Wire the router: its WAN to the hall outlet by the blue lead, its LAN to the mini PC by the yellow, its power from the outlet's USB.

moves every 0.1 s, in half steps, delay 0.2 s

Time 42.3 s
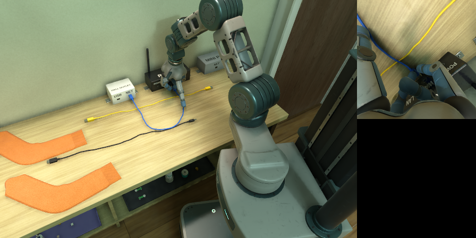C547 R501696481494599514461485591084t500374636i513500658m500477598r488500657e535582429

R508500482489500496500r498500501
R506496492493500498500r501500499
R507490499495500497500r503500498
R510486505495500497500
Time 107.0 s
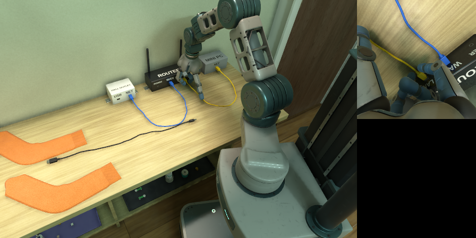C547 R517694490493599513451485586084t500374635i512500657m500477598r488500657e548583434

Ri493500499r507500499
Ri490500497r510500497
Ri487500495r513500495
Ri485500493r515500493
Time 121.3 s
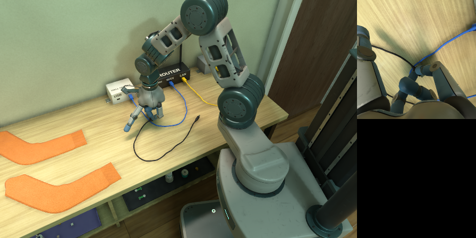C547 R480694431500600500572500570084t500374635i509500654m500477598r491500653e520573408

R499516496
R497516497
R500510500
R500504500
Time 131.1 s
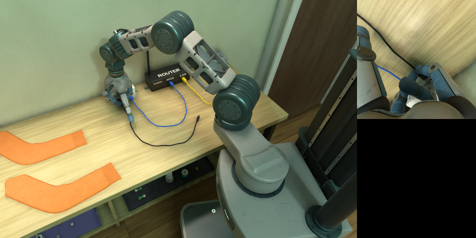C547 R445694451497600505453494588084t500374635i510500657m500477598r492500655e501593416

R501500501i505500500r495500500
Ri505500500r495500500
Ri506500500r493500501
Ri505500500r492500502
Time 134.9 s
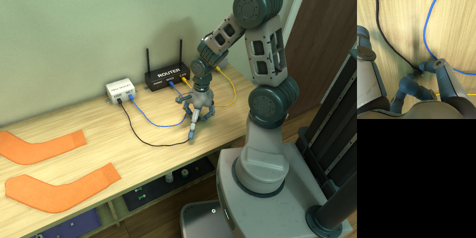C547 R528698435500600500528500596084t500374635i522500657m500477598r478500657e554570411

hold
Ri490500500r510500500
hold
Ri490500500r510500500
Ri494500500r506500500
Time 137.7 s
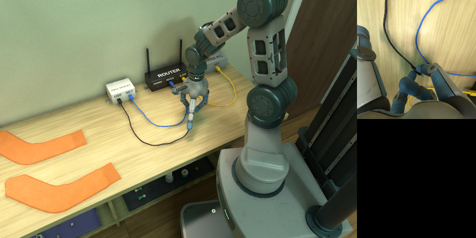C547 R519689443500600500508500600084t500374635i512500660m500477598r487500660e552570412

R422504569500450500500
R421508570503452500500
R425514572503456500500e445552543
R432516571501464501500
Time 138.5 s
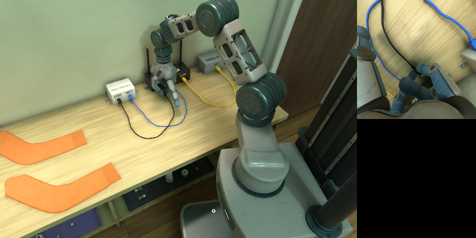C547 R490692471501600499451501587084t500374635i512500660m500477598r487500660e531587429

R499500501
hold
hold
R497498505
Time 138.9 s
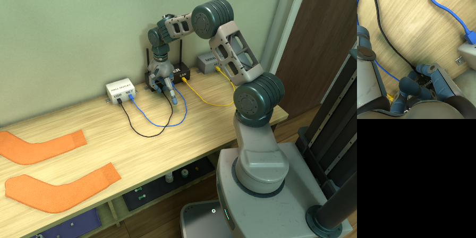C547 R488693475500600500451500587084t500374635i512500660m500477598r487500660e529589430

R494498511
R492500512
R494500511
R495498510
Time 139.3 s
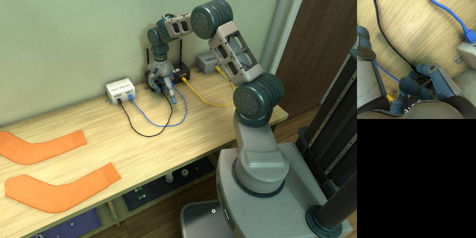C547 R487693476500600500451500587084t500374635i512500660m500477598r487500660e528590431

R494498511
R492500512
R491502514
R494502511501500501500
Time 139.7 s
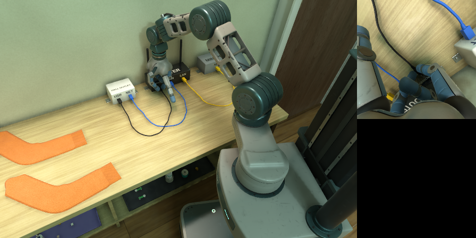C547 R486693478500600500451501587084t500374635i512500660m500477598r488500659e527591432

hold
R497500505
R500500500
hold
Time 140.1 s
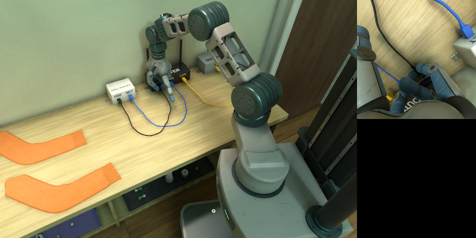C547 R485693478500600499451501587084t500374635i512500660m500477598r488500659e527592433

hold
Ri503500500r497500500
Ri505500500r495500500
Ri506500500r494500500
hold
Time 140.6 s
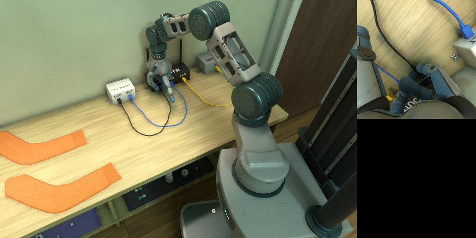C547 R485693478500600500451500587084t500374635i514500660m500477598r486500659e527591432

Ri501500499r499500499
R501500499
Ri500500498
Rr500500499
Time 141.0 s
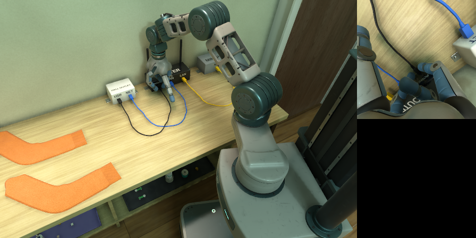C547 R485693478500600500451500587084t500374635i517500659m500477598r482500659e527591432

hold
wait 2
R509508484515500508500
R516516470526500514500
R516508473521500511500
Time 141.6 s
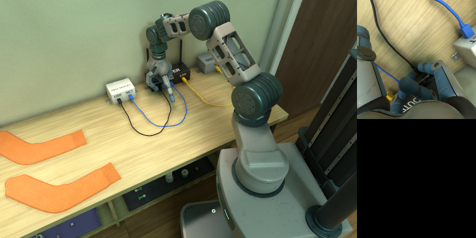C547 R485693478499600501452498587084t500374636i518500658m500477598r483500658e529589431

hold
hold
R500500500500500500500
hold
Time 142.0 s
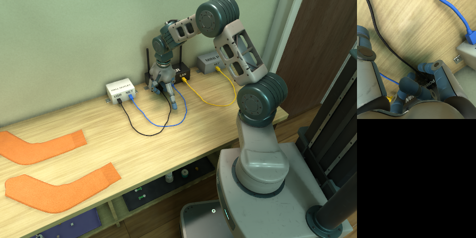C547 R488695475493599513452485586084t500374635i518500658m500477598r483500658e532585426

hold
Ri490500498r512500497
Ri488500497
Ri489500497
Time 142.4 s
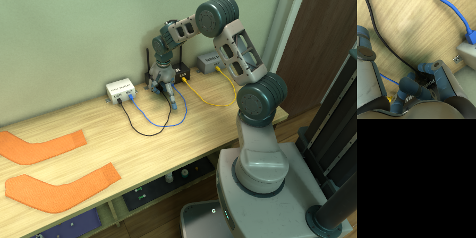C547 R488695475493599513452485586084t500374635i516500657m500477598r484500657e532585426

Ri491500497r507500498
Ri486500494r511500495
Ri483500492r516500492
Ri481500490r518500490
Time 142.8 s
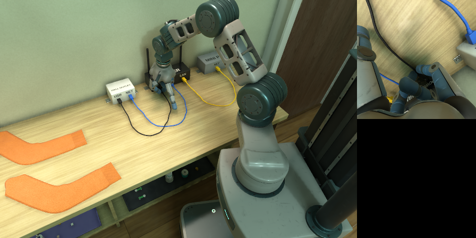C547 R488695474493599513452485586084t500374635i511500658m500477598r490500657e532585426

Ri479500487r520500488
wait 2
R497500508
R492498515
R489498521
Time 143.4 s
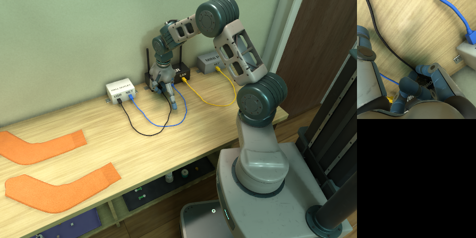C547 R488695475493599513452485587084t500374635i510500658m500477598r490500658e532585427

R487498525
R487498522
R484498525i491500494r508500495
R484498527i490500493r512500492
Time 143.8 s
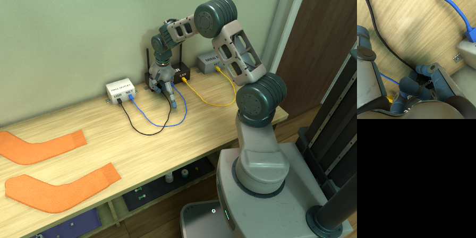C547 R487695476494599512452487587084t500374635i510500658m500477598r490500657e531586428

R486498523i488500492r515500491
R492498512i484500490r518500488
R497496503i480500487r520500487
R499496496e512496492
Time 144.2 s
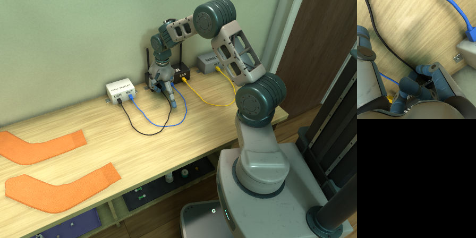C547 R487695476494599511452487587084t500374635i511500657m500477598r490500657e530587428

R502496493
hold
hold
R502500496i509500500r490500500
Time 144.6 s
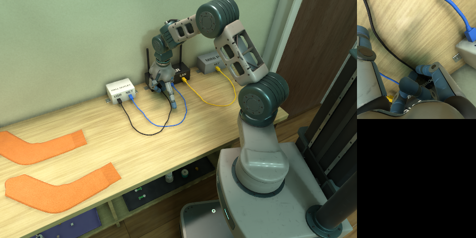C547 R487695476493599513452485587084t500374635i510500657m500477598r490500656e532586427

hold
Ri510500500
Ri511500500r490500500
Ri505500501r494500501
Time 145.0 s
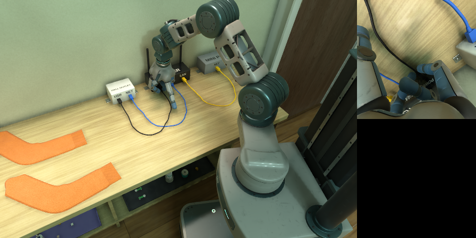C547 R487695475493599513452485586084t500374635i516500656m500477598r484500656e532586427

Ri502500501r497500501
Ri499500501
Rr501500501
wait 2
R506478489
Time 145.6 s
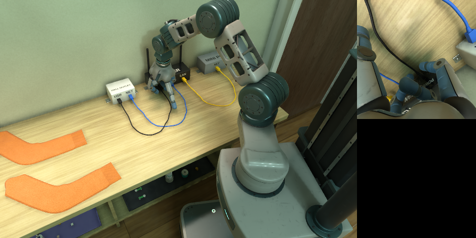C547 R487695475493599513452485586084t500374635i522500657m500477598r478500657e533586427

R513456475
R525442453
R536440436
R541442423
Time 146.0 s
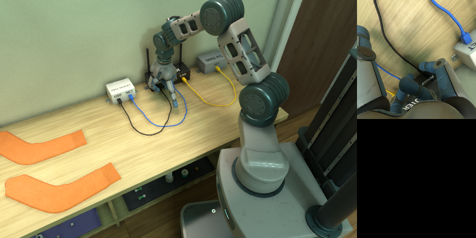C547 R490687470493599514452485586084t500374635i522500657m500477598r478500658e537580422

R546448416
R548452415
R549454414
R548458415
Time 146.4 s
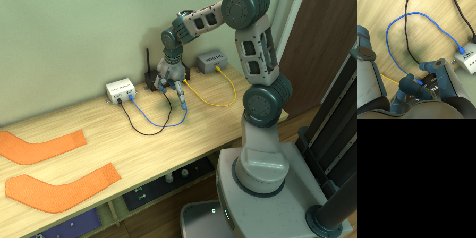C547 R500676453492599514452484586084t500374635i522500657m500477598r478500658e550569408

R544464421
R536472436
R525480453
R513490475
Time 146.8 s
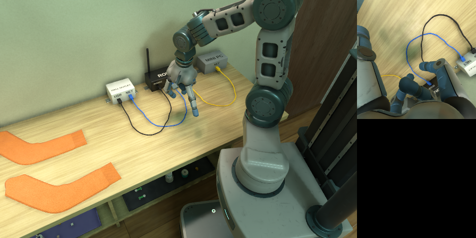C547 R509668437492599514452484586084t500374635i522500657m500477598r478500658e565563396

R503498492
hold
hold
hold
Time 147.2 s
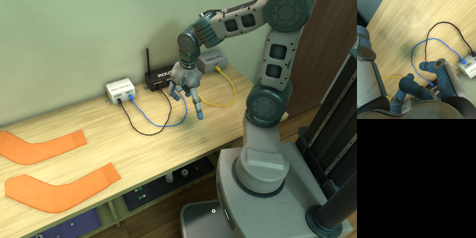C547 R511667434493599513452485586084t500374635i522500657m500477598r478500658e568563394

hold
hold
hold
hold
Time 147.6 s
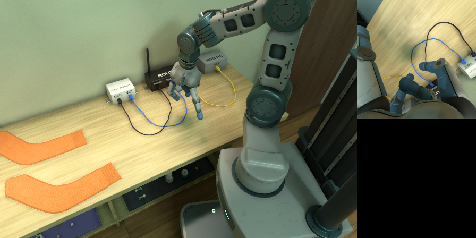C547 R510667434493599513452485586084t500374635i522500657m500477598r478500658e567563395

hold
hold
hold
hold
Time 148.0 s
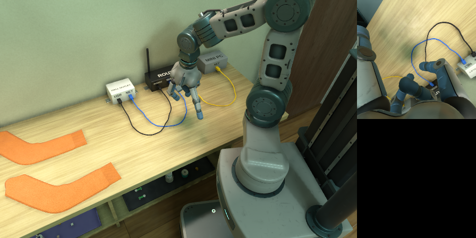C547 R510667434493599513452485586084t500374635i522500657m500477598r478500658e567563395

done
